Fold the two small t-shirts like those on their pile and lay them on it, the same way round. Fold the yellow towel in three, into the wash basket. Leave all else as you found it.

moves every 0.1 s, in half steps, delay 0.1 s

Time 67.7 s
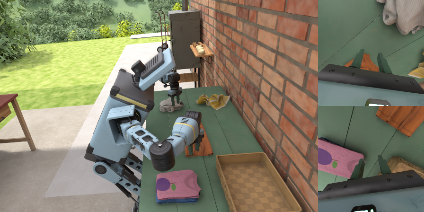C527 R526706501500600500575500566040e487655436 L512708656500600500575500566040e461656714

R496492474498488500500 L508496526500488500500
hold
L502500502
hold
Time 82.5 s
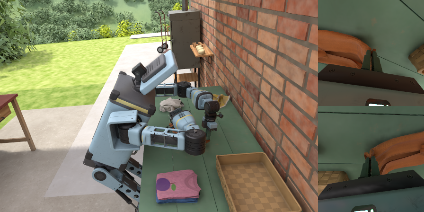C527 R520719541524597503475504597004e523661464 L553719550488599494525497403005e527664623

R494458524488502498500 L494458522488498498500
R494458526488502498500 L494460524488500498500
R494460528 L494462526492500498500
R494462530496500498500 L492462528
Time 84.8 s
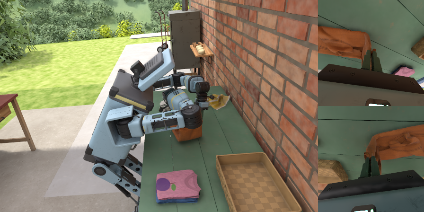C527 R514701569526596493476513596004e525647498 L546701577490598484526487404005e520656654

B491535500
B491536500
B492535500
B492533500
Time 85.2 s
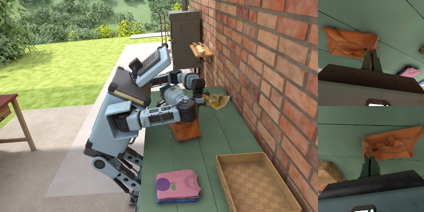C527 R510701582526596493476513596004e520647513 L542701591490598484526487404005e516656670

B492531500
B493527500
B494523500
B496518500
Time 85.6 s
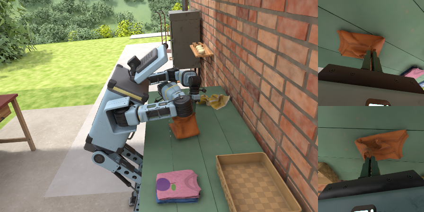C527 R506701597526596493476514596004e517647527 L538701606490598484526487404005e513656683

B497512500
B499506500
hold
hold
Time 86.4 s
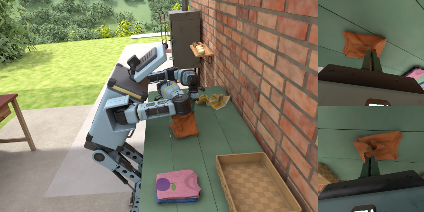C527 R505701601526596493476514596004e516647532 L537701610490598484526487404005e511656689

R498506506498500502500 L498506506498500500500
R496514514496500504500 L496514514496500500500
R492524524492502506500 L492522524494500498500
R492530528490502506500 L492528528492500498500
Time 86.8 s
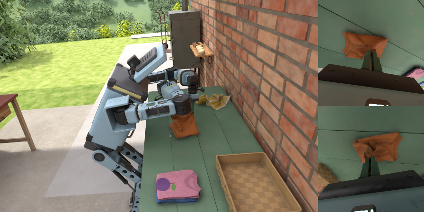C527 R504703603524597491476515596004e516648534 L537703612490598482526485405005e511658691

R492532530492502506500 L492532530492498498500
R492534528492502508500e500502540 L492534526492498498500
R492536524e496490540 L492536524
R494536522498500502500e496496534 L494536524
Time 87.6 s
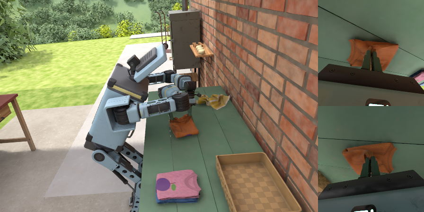C527 R501719614518597484477521595004e515652550 L534719623492597477526479406005e504667705

R498542514 L496542516
R498540512 L498542514e492514510
R498532510 L498534508
R498524506 L498524506
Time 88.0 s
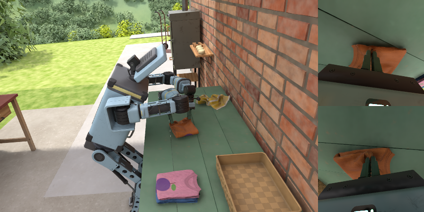C527 R501727617518597484477520595004e515657554 L533727626492597477526479406005e502671707

R498512502
L500504502
hold
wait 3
R500500500500500500516 L500500500500500500515
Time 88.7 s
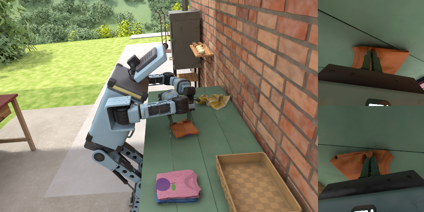C527 R500730618518597484477520595004e515659555 L533730626492597477526479406005e501673708

hold
hold
hold
R500500500500500500515 L500500500500500500515
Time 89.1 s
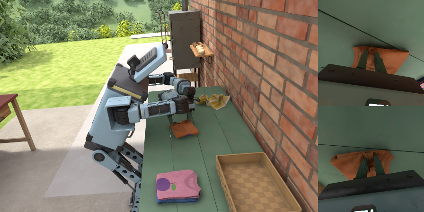C527 R500730618518597484477520595020e515659555 L533730626492597477526479406020e501673708

L500498500
R500498500
R500500502506498502500 L500500500506500502500
R500502502512498502500 L500502502512502504500
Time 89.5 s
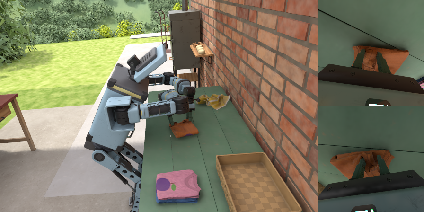C527 R500729618518597484476520595035e515659555 L533729626492597477526480406035e501673708

R500504506520498504500 L500502504520502506500
R498502512524498506505 L498502512526502506505
R494500526520498506500 L494500526522502504500
R490498538514500504500 L490498538514502504500
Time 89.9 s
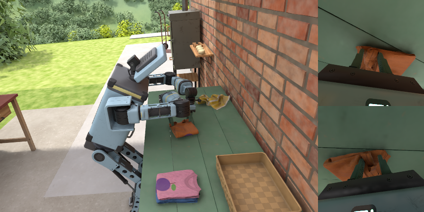C527 R500730620515599499475505597040e516661549 L532730628487599492525496403040e505671702

R490494536 L492492536
R494484524502500500500 L494484524
R498464504 L500464504
R500448488 L506448488e508468492
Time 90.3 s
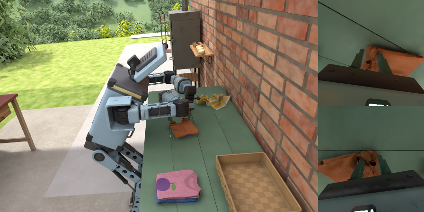C527 R498727626514599503474500597040e515662552 L531727635486599496525500403040e503669705

R500448478 L508446480
R502456474 L508456476
R504470472500500498500 L510472472
R506482468500500496503 L512482470
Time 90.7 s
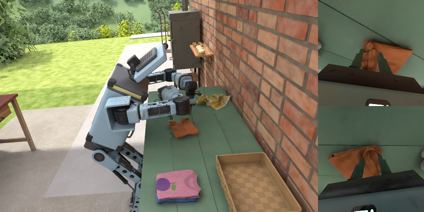C527 R499717621514599503474500597040e516656548 L532717630486599496525500403040e506663702

R506488464502500496500 L510486464
R508488460502500496500 L510488460500500500503
R510490456500500494500 L512490456
R512492452500500494500 L512492452
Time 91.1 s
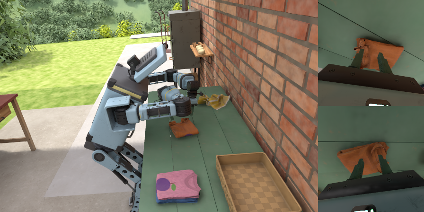C527 R500714613517598505474500597043e516654539 L535714622486599496525500403043e509662695

R514494446500500496500 L512494446
R516494440502500496500 L514494440e516490440
R518494438502500496500 L517496436
R518496438500500496500 L515496436
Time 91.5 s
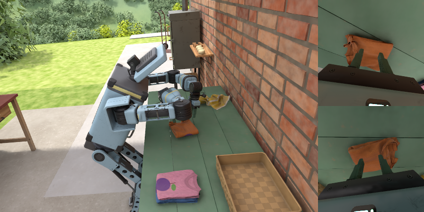C527 R504713601521598506474500597043e515652527 L538713610486599497525500403043e513661684

R514498446500500496500 L512498446
R510500460 L510498460
R506500480 L504500480
R502500494
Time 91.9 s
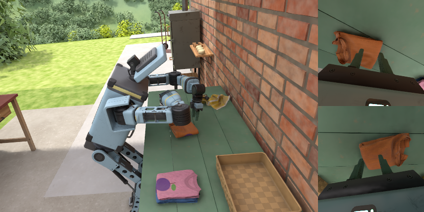C527 R507712591523597506474500597043e512652514 L540712600486599497525500403043e514660672

hold
hold
R504506494502500500500 L500506494502500500500
R506514488504500502500 L500514486504500500500
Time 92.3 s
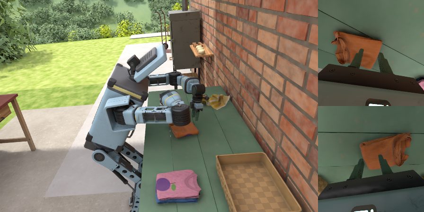C527 R507712591523597506474500597043e512652513 L540712600486599496525500403043e515660671

R508524482506500502500 L500522480506500502500
R508530480508500504500 L502528478508500502500
R508532480508498504500 L502532480510500502500
R506534482508498504500e484518466 L500532482510500502500
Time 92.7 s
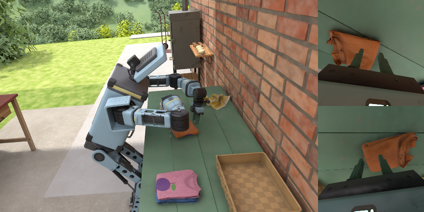C527 R509718587521597511474495596043e510656506 L541717595485599502525505403043e515662665

R506532486508500504500e484518468 L500532486510500502500e496506466
R504532490508500504500 L500532490508500500500
R502532496508500504500 L500532494506500500500
R500534498 L500536498504500502500
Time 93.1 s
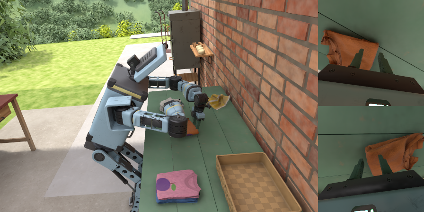C527 R510725584518597517474488596043e507661499 L541725592484598508525512404043e514664657

R502532500 L500536500502500500500
R500530500 L500536502
R500524500 L500528502
R500518502 L500520502
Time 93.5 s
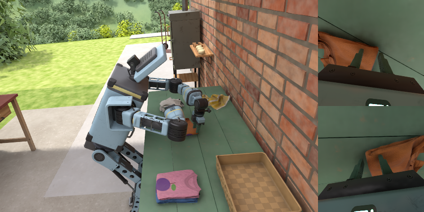C527 R510731584517597518474487596043e506666498 L540732593483598510525514404043e514668655

R500510502 L500510500
L500504500
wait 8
R500502500 L500502500
R500504500 L500506500
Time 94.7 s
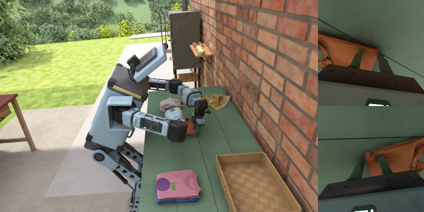C527 R510733585517597518474487596043e506667499 L540734593484598510525513404043e513670655

R500506502 L500508500
R500506502 L500508500
R500506502 L500508500
R500506502 L500508500
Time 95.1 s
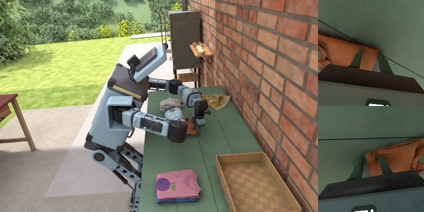C527 R510734585517597518474487596043e506668499 L540735593484598510525513404043e513671655

R498506502 L500508500
R500506500
R500504500 L502506502
R500504500500498500497 L502506502500500500495
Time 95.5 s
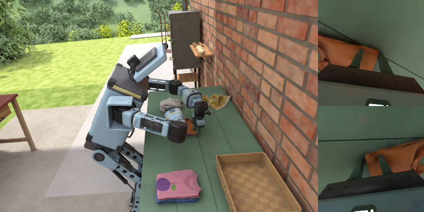C527 R509735585517597518474487596043e506669499 L540736593483598510525514404043e513671655

R500504502
R500504502500500500495 L500506502500500500494
R500506504 L500506502
R500506502500500500492 L500506502500500500495
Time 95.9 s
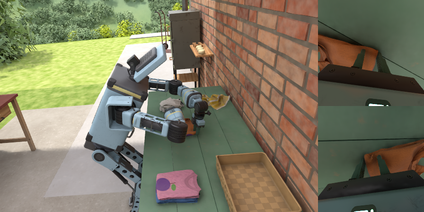C527 R509735585517597519473486595035e506669499 L540737593483598510525514404033e513671655

R500504502 L500506504
R502506502498500500496 L500506502498500500494
L500508502
R500506500498500500493 L500508502498500500494
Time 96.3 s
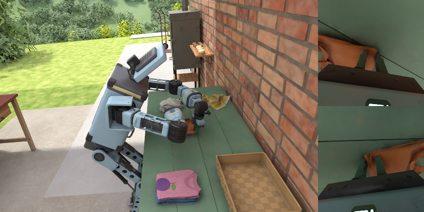C527 R509735586517597519473486595024e506669500 L540736594483598510525514404024e513671655

R500506502 L500506502
R502506502498500500495 L500508502500500500494
L500506504
R500508502500500502494 L500508504500500500494
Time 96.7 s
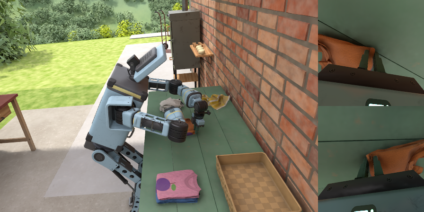C527 R509735587517597519473486595015e507669501 L540736594483598510525514404015e513671656

R500506502 L500508504
R500506502500500500495 L498508504
R500506502498500500495 L498508506
R502508502 L500508506500500500495
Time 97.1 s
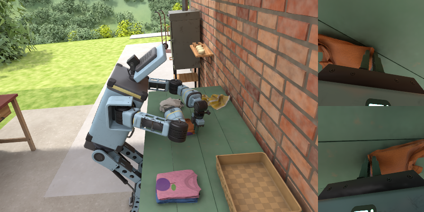C527 R509735587517597519473486595008e507669501 L540736594483598510525514404010e513671657

R502506504 L500506506500500500495
R500506504500500500500 L500508506
R500506502
L500508504
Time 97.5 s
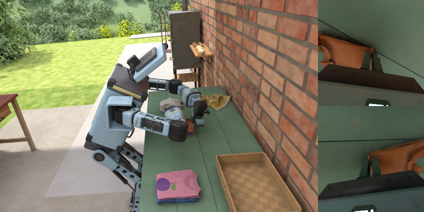C527 R509735588517597518474486596008e507669502 L540736595484598510525514404007e513671658

hold
hold
L500506504
hold
hold
L500508502
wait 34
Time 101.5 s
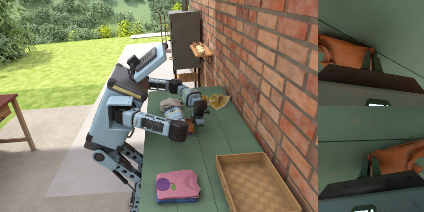C527 R509735588517597519474486596008e507669502 L540736595484598510525514404007e513671658

hold
hold
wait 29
R500492502 L500492504
R500474504 L500474506
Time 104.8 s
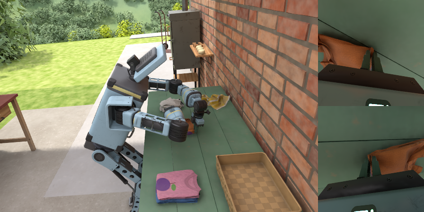C527 R509735588517597519474486596008e507669502 L540736595484598510525514404007e513671658

R500458508 L500454508
R500448510 L500442508498500500500
R500442510498500500500 L500436510496500500500
R500440510494498498500 L502438512494500500500
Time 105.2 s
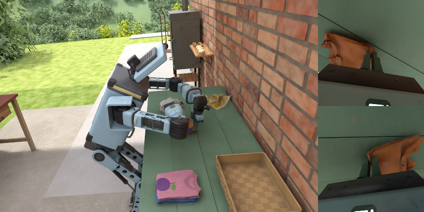C527 R509728589517597518474486595008e508665503 L540729596484598510525514404007e514667661

R502438512490498498500 L504438512492498500500e502466530
R504438514488498498500 L504438514488498500500
R506438512488498498500 L504438514488498500500
R508438510488498498500 L506438512488498500500
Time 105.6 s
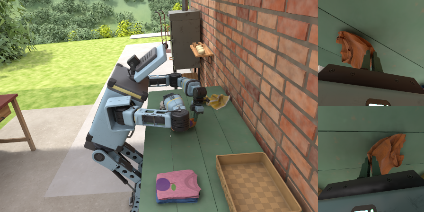C527 R509714592518597513472493596008e511656509 L540714599484599503526507404007e515661667

R508438508488498498500e506444530 L508440510488498500500
R508440506488496496500 L508440510486498498500e498476528
R510438504486492496500 L510438510486494498500e496474528
R514438500486490496500 L512436508486490498500e494474528
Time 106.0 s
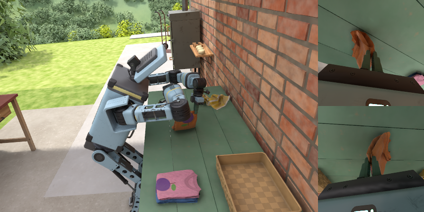C527 R511700594520598504470502596008e512644515 L542701602485599494527498404006e514656673

R518438496484488494500 L514440506484488498500
R522436492484486494500 L518436506484488496500
R524436490484484494500 L520436506484486496500
R528440488484486494500 L522440504484486496500
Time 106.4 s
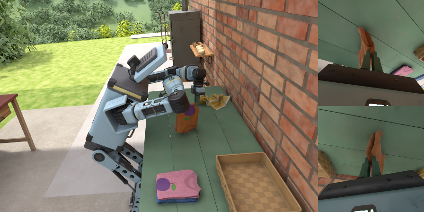C527 R515686593525597495462514592008e511635519 L545686603488598481535487407006e513651679

R530444486484486494500e484452506 L522446502482486496500
R530450486484486494500e480446504 L522450502482486496500
R528458486486484492500e482458502 L520458504484486496500
R528466486486482492500 L518466500486484494500
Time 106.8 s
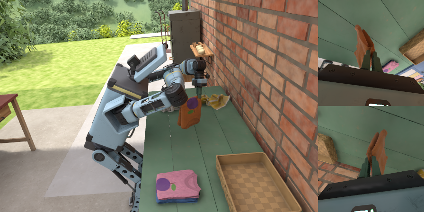C527 R521674590530595487454526585008e507625520 L550674604494595468544474414006e512648682

R530470484488480490500 L518472498488482492500
R530472482488480490500 L520472498486480490500
R530474482488480490500 L518474498486480490500
R532474482488480488500 L518474498488482492500
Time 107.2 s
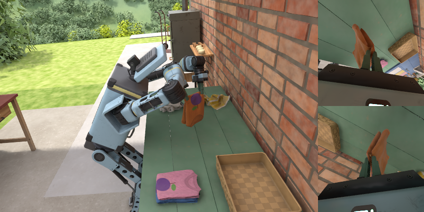C527 R528667587538591484444537575008e505621519 L554667604504591459553463424006e511646686

R534476480488478488500 L518474498488482492500e494492518
R532478478490478490500 L520478496486480490500e494490518
R534480478490480490500 L518480494486480490500e496498516
R534480478488480488500 L518482494488480490500e496502514
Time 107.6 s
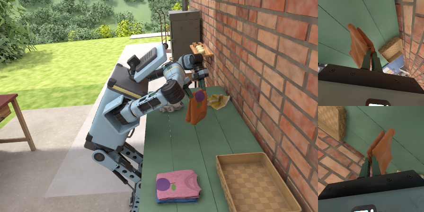C527 R534663584547587483438546563007e503620515 L557663604514587453559454434006e510645690

R536482476488478488500 L518484494488480492500e496500512
R536486474488478490500 L518486494486480492500
R538490472488480490500 L518490492486482490500
R536492474488480490500 L518492492488482490500
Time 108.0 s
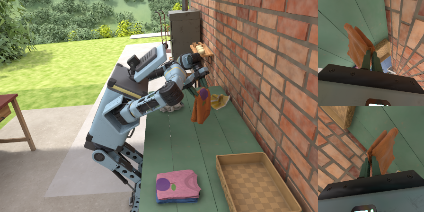C527 R542659579556581485433556549007e501620510 L561659603528581448565444448006e509645692

R530496478492482490500 L514494492490484494500
R522498482494488492500 L510498494492488496500
R512500492496494496500 L506500498
hold
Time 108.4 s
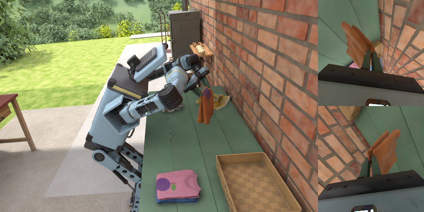C527 R549657573564576488431564535007e500622504 L565657601539574446567436462006e509646693

hold
hold
hold
L500500500
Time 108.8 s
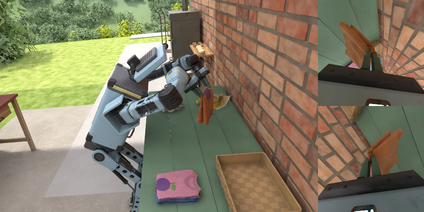C527 R550657573565575488431564534007e500622504 L565657601540574445567436462006e509646693

hold
hold
hold
hold
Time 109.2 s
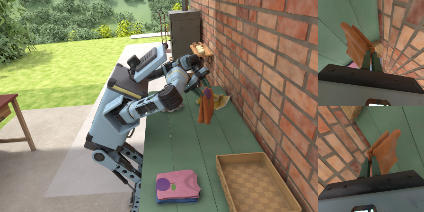C527 R550657573565575488431564534007e500622504 L565657601540574445567436462006e509646693

hold
hold
hold
hold
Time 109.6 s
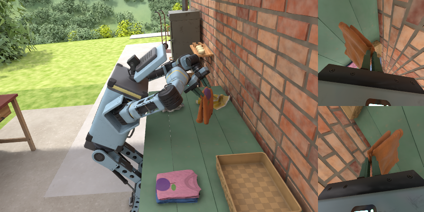C527 R550657573565575488431564534007e500622504 L565657601540574445567436462006e509646693

hold
hold
hold
hold
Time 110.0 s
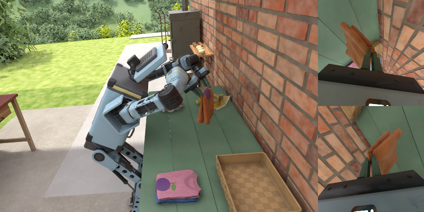C527 R550657573565575488431564534007e500622504 L565657601540574445567436462006e509646693

hold
hold
hold
hold
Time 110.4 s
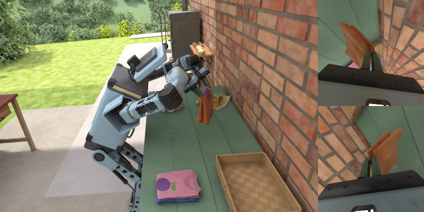C527 R550657573565575488431564534007e500622504 L565657601540574445567436462006e509646693

hold
hold
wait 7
B500499500
B499497501
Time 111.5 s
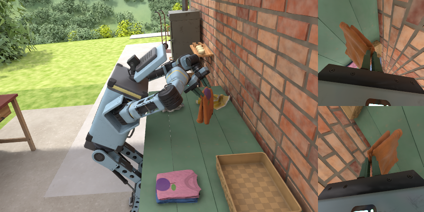C527 R550657573565575488431564534007e500622504 L565657601540574445567436462006e509646693

B498496502
B497494503
B496492503
B495489504
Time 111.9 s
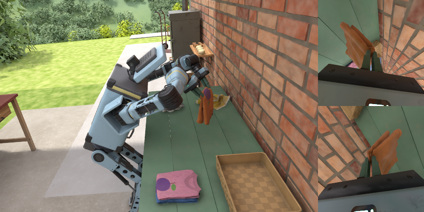C527 R549657572565575488431564534007e500622503 L564657600540574446567436463006e508646692

B494487505
B493485507
B492484507
B491482508
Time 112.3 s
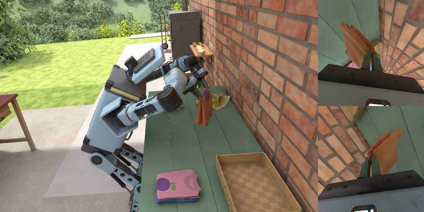C527 R547657568565575489431564532007e499622499 L562657596541574446568436464006e504646688

B490480508
B490478509
B489477510
R500500498 B488475511
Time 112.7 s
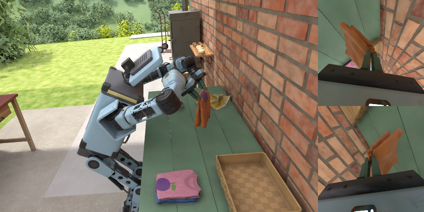C527 R543657563565575491430564531007e497622493 L557657591542574447569436466006e498646682

B487473512
B487471512
B486470513
B485469513
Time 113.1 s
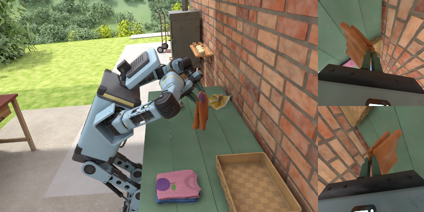C527 R539657555565575493429564528007e496622484 L552657584544574449570436468006e490646673

B485468514
B484466514
B484465515
B483464515
